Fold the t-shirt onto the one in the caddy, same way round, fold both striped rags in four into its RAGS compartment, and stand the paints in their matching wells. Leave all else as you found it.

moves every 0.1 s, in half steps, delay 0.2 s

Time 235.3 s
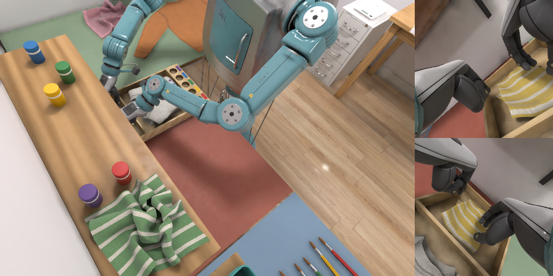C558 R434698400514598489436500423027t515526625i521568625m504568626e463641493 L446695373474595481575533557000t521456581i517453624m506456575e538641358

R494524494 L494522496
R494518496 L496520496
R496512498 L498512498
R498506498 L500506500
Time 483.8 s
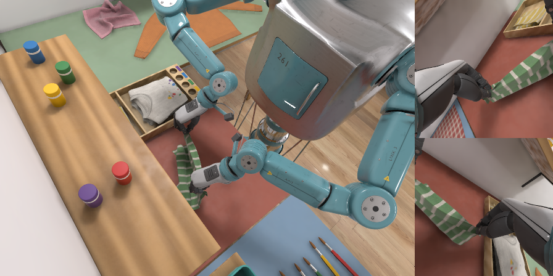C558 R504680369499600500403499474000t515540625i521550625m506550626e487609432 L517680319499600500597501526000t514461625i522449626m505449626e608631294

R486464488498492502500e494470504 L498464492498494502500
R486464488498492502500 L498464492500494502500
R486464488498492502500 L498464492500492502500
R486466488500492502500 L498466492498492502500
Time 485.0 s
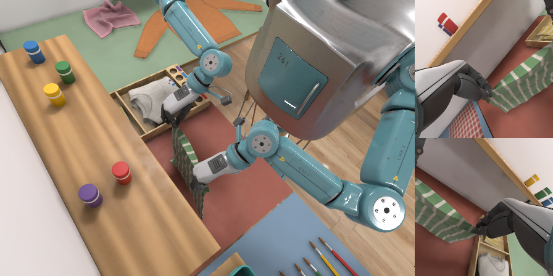C558 R494657361493600496409492459000t515540625i522549625m506550626e484594435 L516657314493600497591508541000t514461625i522449626m505449626e605624290

R488466486498494504500 L496464490498494504500e494480494
R488468486498494504500 L498468490498494504500
R490472486498494504500 L500472492498494502500
R492478490498496504500 L500480494498496502500
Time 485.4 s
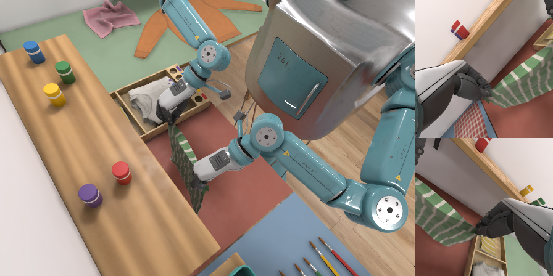C558 R491650358490599494412489454000t515540625i522549625m506550626e484590436 L515650312490599495588511545000t514460625i522449626m505449626e604621290

R494484492498498502500 L498486496498498502500
L498492498
hold
hold
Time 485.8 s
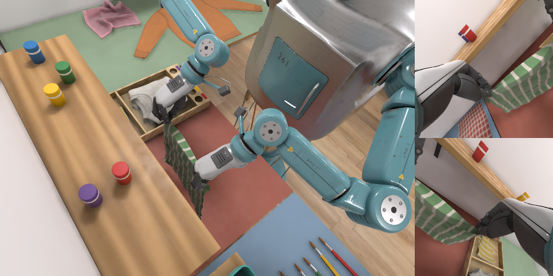C558 R489645356488599493413486452000t515540625i522549625m506550626e484588436 L515645310488599493587514548000t514460625i522449626m505449626e603619289

R500500500
hold
hold
hold
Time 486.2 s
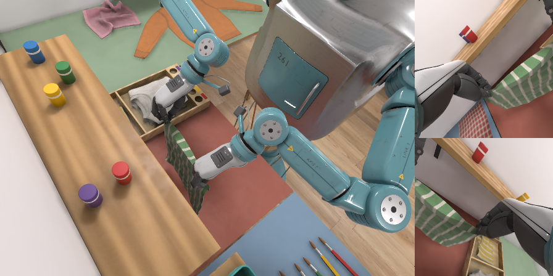C558 R489645355488599493413486452000t515540625i522549625m506550626e484588436 L514645310488599493587514548000t514460625i522449626m505449626e603619289

hold
hold
hold
hold
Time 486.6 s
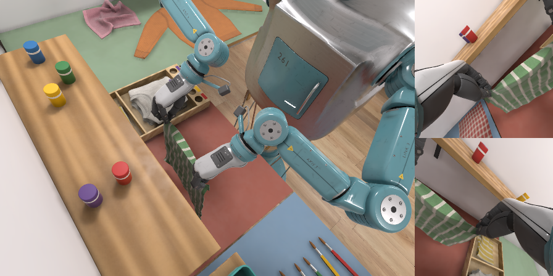C558 R489645355488599493413486452000t515540625i522549625m506550626e484588436 L514645310488599493587514548000t514460625i522449626m505449626e603619289

hold
hold
hold
hold
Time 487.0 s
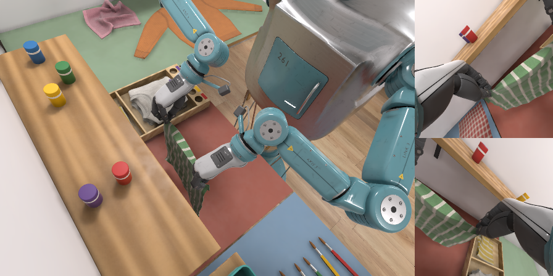C558 R489645355488599493413486452000t515540625i522549625m506550626e484588436 L514645310488599493587514548000t514460625i522449626m505449626e603619289

hold
hold
hold
hold
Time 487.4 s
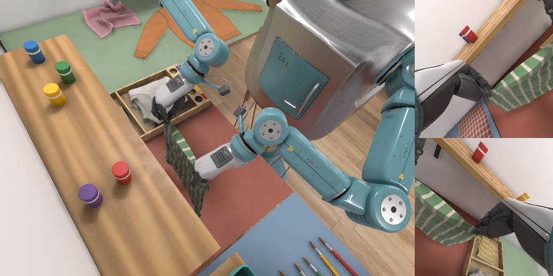C558 R489645355488599493413486452000t515540625i522549625m506550626e484588436 L514645310488599493587514548000t514460625i522449626m505449626e603619289

hold
hold
hold
hold
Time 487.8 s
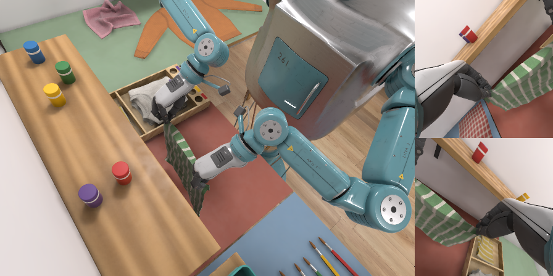C558 R489645355488599493413486452000t515540625i522549625m506550626e484588436 L514645310488599493587514548000t514460625i522449626m505449626e603619289

R508500510500502500500 L498500506500502500500
R516500518502506498500 L496500512502506498500
R527500527502510494500e502494498 L496500520502510494500
R535500533504514494500 L499500526502514494500
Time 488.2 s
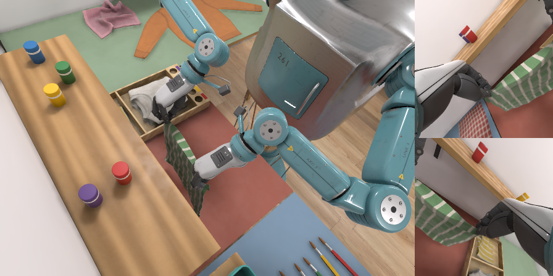C558 R490645356488599493413486452000t515540625i522549625m506550626e484588436 L514645311488599493587514547000t514460625i522449626m505449626e603619289

R539502541504516494500 L505500530504516494500
R543502543504518492500 L509502530504518492500
R543502543504520490500 L515502530504518492500
R543502541504520490500e500500492 L519504530504520492500
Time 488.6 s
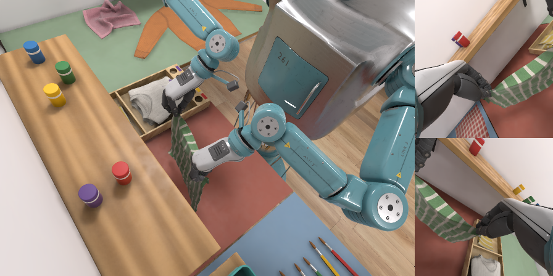C558 R497645363491600496409490461000t515540625i522549625m506550626e484587436 L514645316492600496592509539000t514460625i522449626m505449626e601618290

R541504539504518492500e504488486 L523504528504520492500
R541506537506516492500e504478484 L527504525504516490500
R549508531506512486500e506472482 L538506523504510486500
R556512523506506480500e504480486 L552512519506504480500
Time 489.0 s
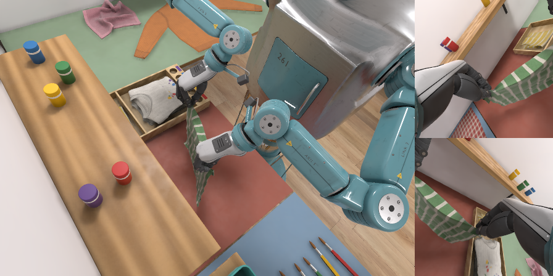C558 R506645372498600498404497474000t515540625i522549625m506550626e484587434 L518645322498600499597503526000t514460625i522449626m505449626e602618289

R554520513506500476500e504500490 L554520511506500476500
R544528505506500478500 L546528505506500478500
R522544502504500486500 L524544504504500486500
R500552498 L502552498
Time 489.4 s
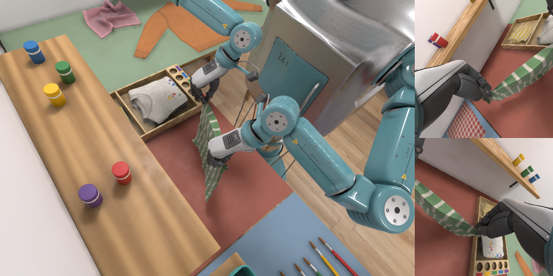C558 R518648378510599502403511479000t516540625i522550626m506550626e485584431 L529648326511599502597489521000t514460625i522449626m505449626e604618288

R478540496 L478542494500500500500
R460522493500500504500 L460522491498500504500
R442514489 L442512489498500504500
R434512485498500504500 L434512485498500504500
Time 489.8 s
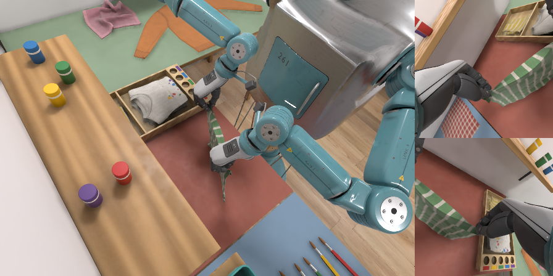C558 R519657377517599504404517479000t516541625i522550626m506550626e485590431 L530657326517598504596483521000t514460625i522449626m505449626e605622289

R438514487498500506500e494496522 L438514487498500508500
R452516489498500508500 L452514489498500510500e480502508
R466512491498500508500 L466514491498500508500
R476510494498500508500 L476512492498500506500
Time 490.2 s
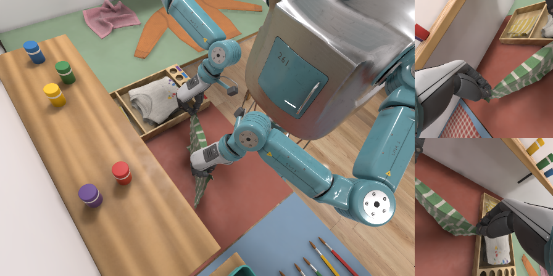C558 R506660375513599503403514479000t516540625i522550626m506550626e484590436 L517660324513599503597486521000t514460625i522449626m505449626e598622293

R488508498
L496502500500500502500
L500500500
hold
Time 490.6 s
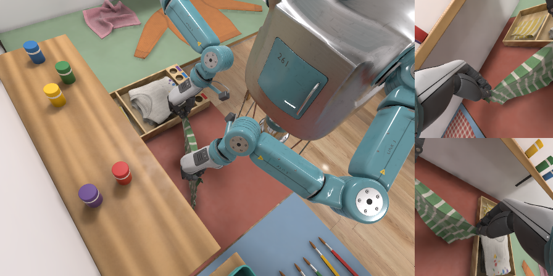C558 R501663373508600502403509479000t516540625i522550626m506550626e484591437 L512663322509600502597490521000t514460625i522449626m505449626e596623294

hold
hold
hold
hold
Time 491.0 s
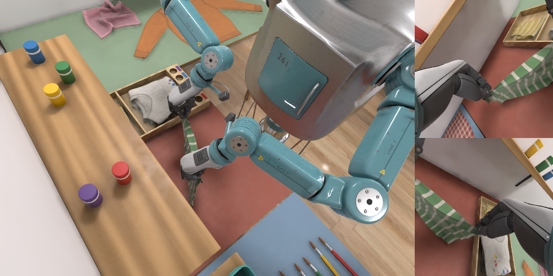C558 R501663373508600502403509479000t516540625i522550626m506550626e484591437 L512663323509600502597491521000t514460625i522449626m505449626e596623294

hold
hold
hold
R500500500498502504500 L498500500500502504500
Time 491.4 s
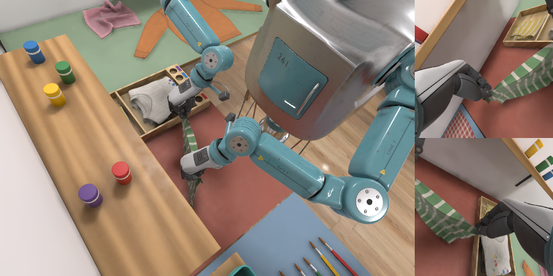C558 R501663373508600502403509479000t516540625i522550626m506550626e484591437 L512663323509600502597491521000t514460625i522449626m505449626e596623294

R500500500498504508500 L496500500498504510500
R502502500498506514500 L494500500498506516500
R502502500498508518500 L490502498496508518500
R500504502496508522500 L486504498496510522500
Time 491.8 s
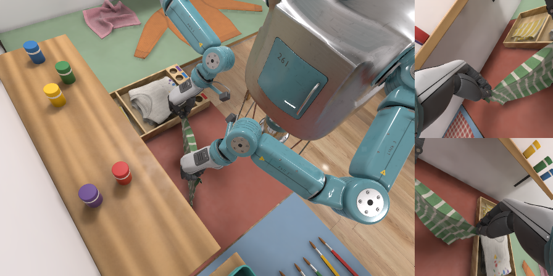C558 R501663373506600501402506480000t516540625i522550626m506550626e484591436 L511663323506600501598494520000t514460625i522449626m505449626e597624294

R500506502496510524500 L482506498497510526500
R498508500497510526500 L480508498497510526500
R496510500497510526500 L478510498497510526500
R494512500497508526500 L474514497497508526500
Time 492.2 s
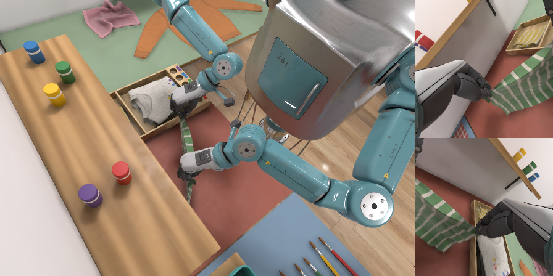C558 R500664374490600499401490486000t516540625i522550625m506550626e485594429 L508663322489599499599511514000t514460625i522449626m505449626e602627293

R488516500497506526500 L470516497497506528500
R474524499497504528500e511514472 L466524497499502528500
R462530499499500528500 L462532497499500528500
R458534497499500526500 L460534497499500526500
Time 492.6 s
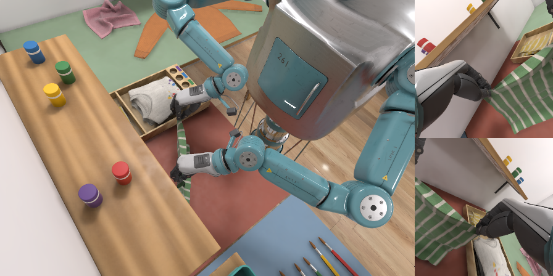C558 R498666373471596498405471493000t516540625i522549625m506550625e488598422 L501666322470595498595530507000t514460625i522449626m505449626e606632295

R456538497498500520500 L460536497498500522500
R456538497 L458538499
R456536497 L458538499498500502500
R456536497500500498500 L458536499500500496500
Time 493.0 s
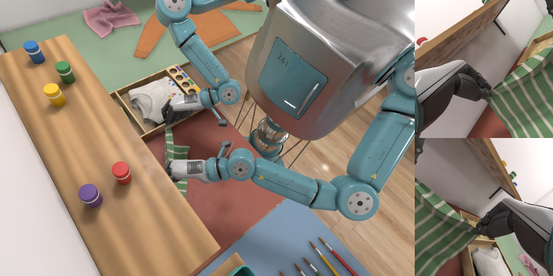C558 R489673373454589496412454494000t516540625i522549625m506549625e490603418 L492673321453588497588547507000t514460625i522449626m505449626e606640301

R460536497500500494500 L458534497500500496500
R462532499500500490500e493516528 L460532497500500492500
R464528499502500488500e491512532 L464530499502500488500
R472522499500500488500 L472520499502500488500
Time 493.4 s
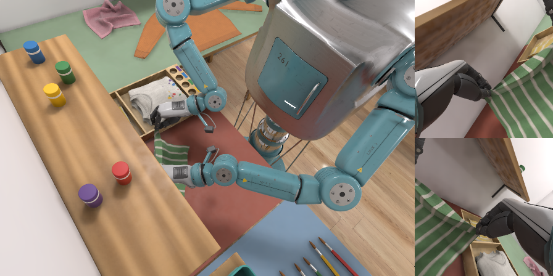C558 R479681372455589497411455494000t516540625i522549625m506549625e490606421 L483681320454589497589546506000t514460625i522449626m505449626e597641307

R480514498500500490500 L480514498500500490500
R490506498
L498502498
R500500500
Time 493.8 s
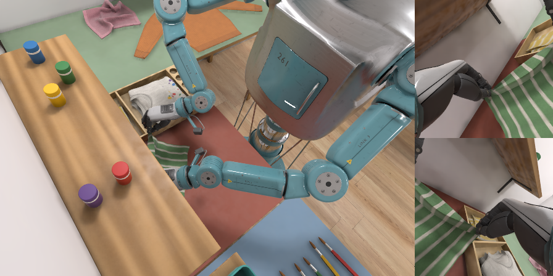C558 R473686372462593497408462494000t516540625i522549625m506549625e488607426 L477686320462592498592539506000t514460625i522449626m505449626e588636310

hold
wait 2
R506500500500500496500 L504500500502500496500
R512500500500500490500 L510500500502500490500
R520500500502502484500 L516498500502502482500
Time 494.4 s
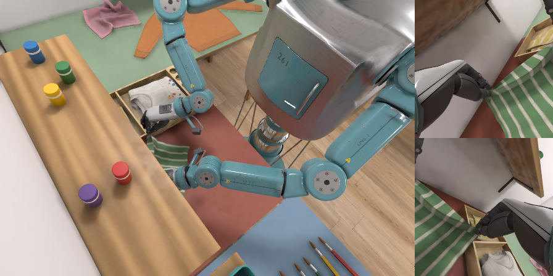C558 R473686372463593497407463493000t516540625i522549625m506549625e488607426 L477686320462593497592538507000t514460625i522449626m505449626e587636311

R526502499502502478500 L522500500502502478500
R532504497501502474500 L526502497501502474500e490464480
R534506499501504472500 L528506497501504472500
R536510499501504472500 L526510497501504470500
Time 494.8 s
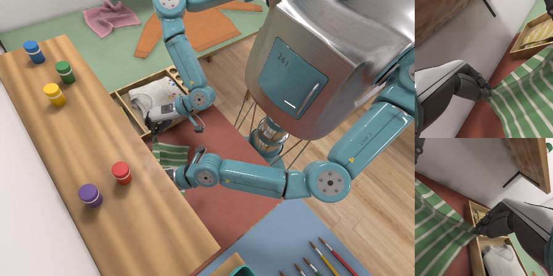C558 R478687372476597498403475494000t516540625i522550625m506550625e487606428 L481687320475597499597525506000t514460625i522449626m505449626e586631308

R536516499501504472500 L528516499501504470500
R536520499501504470500e498502504 L528518499501504470500
R538524499501504470500 L532524499501504470500
R538526499499504470500 L532528499499504470500
